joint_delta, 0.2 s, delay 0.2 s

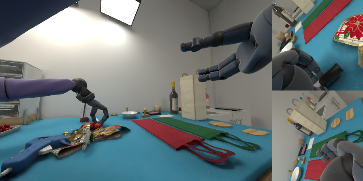R joints 105 34 -75 143 -151 86 6, 503 -18 224, 47 88 -7, 79 -45 -40, 83, tips 17 -11 104, 26 92 107, 7 92 107. L joints 86 64 -61 88 85 -64 -16, 638 388 26, 4 8 -100, -81 58 2, 13, tips 17 -25 105, 26 -54 106, 7 -54 106. Torso joints 159. Camera 271 34 145, 92 37 8, 38 -93 0

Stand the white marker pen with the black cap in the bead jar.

L508487483552362492736488t501487496i500510496m500504499
